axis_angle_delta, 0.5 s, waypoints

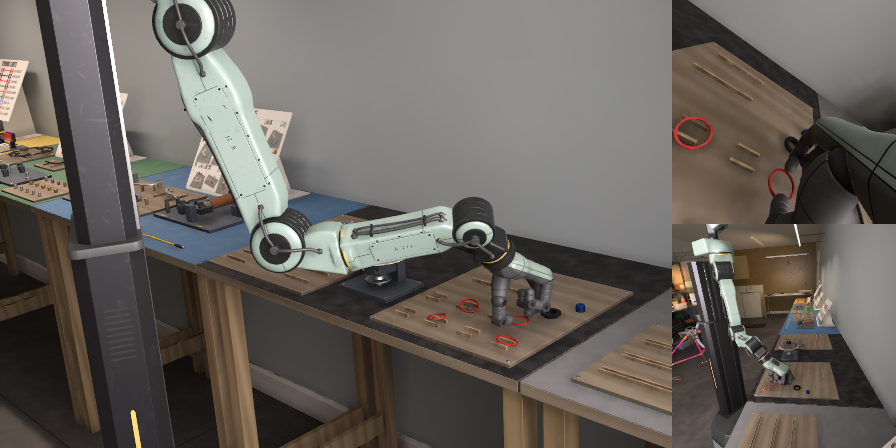R 601 -143 13, 0 0 -100, 95 31 0, 19, tips 22 29 129, 23 82 131, 8 53 78, -13 50 70. Base. Camera -66 -1510 691, 22 93 -29, 96 -26 -8

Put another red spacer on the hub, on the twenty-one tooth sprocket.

position: -7.6 14.8 7.7; rotation: 0.77 -0.43 -0.48 0.4; gripper: 0.4; thumb: 0.0 0.1 -0.1; index: 0.0 -0.4 -0.1; middle: 0.0 0.0 0.0; ring: 0.0 0.0 0.0
base: 0.0 0.0 0.0
